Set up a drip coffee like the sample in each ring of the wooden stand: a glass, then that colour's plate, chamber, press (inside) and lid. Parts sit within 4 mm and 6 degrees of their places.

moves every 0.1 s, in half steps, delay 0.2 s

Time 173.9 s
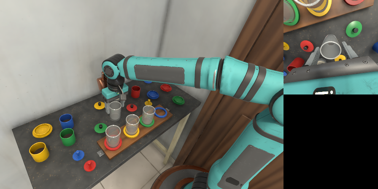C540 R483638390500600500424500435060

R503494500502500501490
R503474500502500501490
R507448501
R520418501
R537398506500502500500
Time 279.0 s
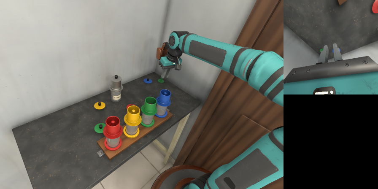C540 R547621449492598517409500458017

R516552632516508507500
R516560620515508506500
R512562587512506503500
R506556554
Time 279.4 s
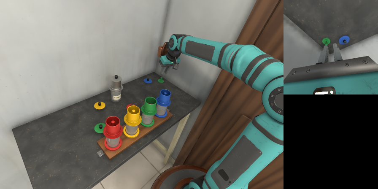C540 R549628469489596526408500461017

R502538522
hold
R500506500502500501500
hold
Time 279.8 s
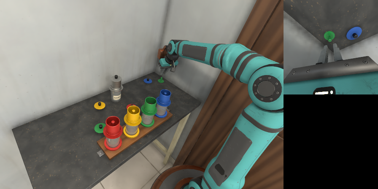C540 R551638483488594531407500464017

hold
hold
R501498498
hold
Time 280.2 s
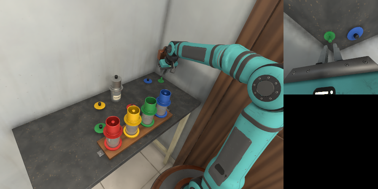C540 R551640483488594532407500464017

hold
R501512498500500500511
R499528497
R499536497
R499534497
R501526498
R501518498
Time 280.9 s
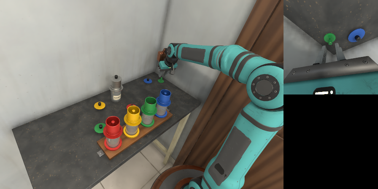C540 R551643483488594532407500464028

R501510498
hold
hold
hold
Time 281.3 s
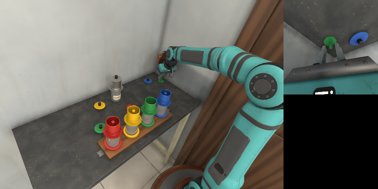C540 R551647483488594532407500464028

R501498498500500500472
hold
hold
hold
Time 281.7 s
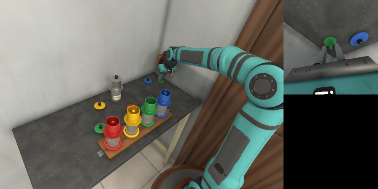C540 R551647483488594532407500464016

R499494497
R500474496
R499450491
R495420474
R488402453
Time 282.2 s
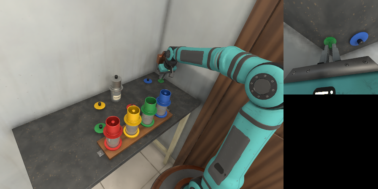C540 R551647483488594532407500464011

R479400427
R472406406
R469422392
R468430383
